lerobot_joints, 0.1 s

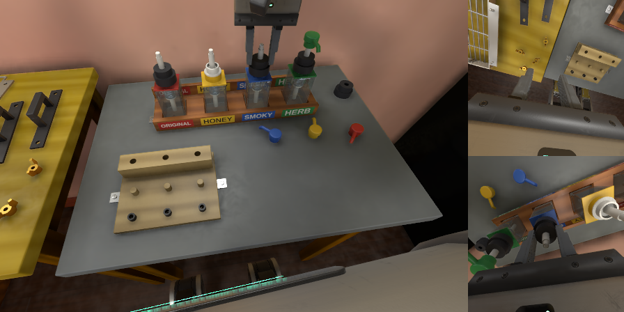R joints 101 30 -97 79 100 -91 -120, 519 -154 950, 0 0 -100, 20 98 0, 35. L joints 115 68 -83 113 112 -113 -128, 350 300 1071, 0 0 -100, 3 -100 0, 45. Torso joints 350. Base. Head -11 56. Camera 110 -14 1211, 55 -11 -83, -20 -98 0
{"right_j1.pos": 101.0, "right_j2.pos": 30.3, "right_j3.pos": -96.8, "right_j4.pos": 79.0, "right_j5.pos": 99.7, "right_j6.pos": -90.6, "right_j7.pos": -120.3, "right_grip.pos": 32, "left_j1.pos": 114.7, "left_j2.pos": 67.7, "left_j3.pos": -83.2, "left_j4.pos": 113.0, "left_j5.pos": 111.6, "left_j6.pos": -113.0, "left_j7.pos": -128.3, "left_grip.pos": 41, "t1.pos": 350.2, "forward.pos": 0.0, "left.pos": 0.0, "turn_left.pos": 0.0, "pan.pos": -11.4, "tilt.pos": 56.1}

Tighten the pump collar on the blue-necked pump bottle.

{"right_j1.pos": 101.5, "right_j2.pos": 30.2, "right_j3.pos": -97.6, "right_j4.pos": 78.7, "right_j5.pos": 100.2, "right_j6.pos": -90.2, "right_j7.pos": -93.1, "right_grip.pos": 27, "left_j1.pos": 114.8, "left_j2.pos": 67.6, "left_j3.pos": -83.2, "left_j4.pos": 112.9, "left_j5.pos": 111.7, "left_j6.pos": -113.2, "left_j7.pos": -128.2, "left_grip.pos": 41, "t1.pos": 349.5, "forward.pos": 0.0, "left.pos": 0.0, "turn_left.pos": 0.0, "pan.pos": -11.4, "tilt.pos": 56.1}
